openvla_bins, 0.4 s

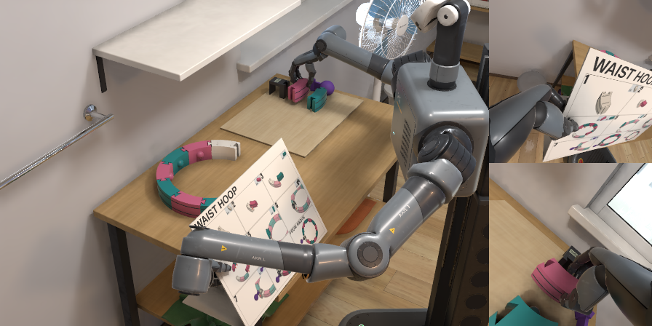R 212 -296 2419, 1 82 57, -87 -27 41, 33, tips 16 22 123, 26 71 124, 6 72 125, -14 68 121. L -50 242 1513, 68 9 73, 73 -18 -66, 0, tips 17 -39 124, 24 -52 125, 6 -53 124, -13 -54 121. Camera 1205, -2 -82 -57

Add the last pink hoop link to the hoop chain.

117 109 80 128 116 119 48 128 128 128 128 127 128 128 127 128 128 128 128 128 128 128 128 128 128 0 128 128 128 128 128 128 128 128 128 128 128 128
